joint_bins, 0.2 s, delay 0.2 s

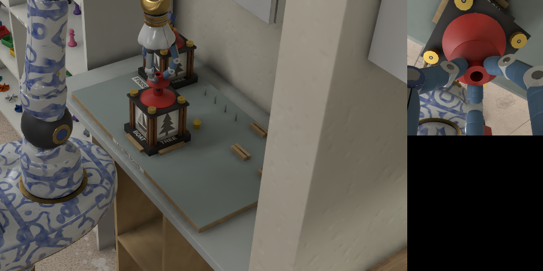R joints -11 2 4 116 -3 62 103, 404 82 218, 2 -3 -100, 6 -100 4, 19, tips 0 -17 146, 16 9 146, -15 9 146. Torso joints 549. Base. Camera -397 -1144 1173, 49 62 -62, 81 -58 5

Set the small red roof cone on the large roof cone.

128 130 128 132 128 122 129 7 128 128 128 128 128 128 128 128 128 128 128 128 128
